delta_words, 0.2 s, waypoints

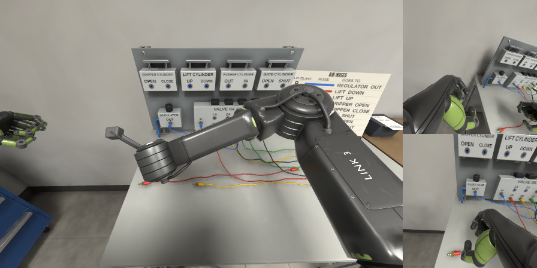R -167 374 302, -51 85 12, 27 2 96, 16, tips 17 25 106, 17 68 108, 6 44 74, -10 40 66, -22 39 60. L -434 255 295, 78 61 16, 19 1 -98, 15, tips 17 -25 106, 17 -68 108, 7 -43 74, -10 -40 66, -21 -39 60. Base. Camera 1343, 0 65 76, 100 0 0

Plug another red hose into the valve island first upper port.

R left 31 down 72 near 21 tipaway 2 ccw 20 close 1t499501501i500500500m500500500r500500499l500500500 L right 0 tipaway 0t500500500i500499500m500500499r500500500l500500500 B500500500
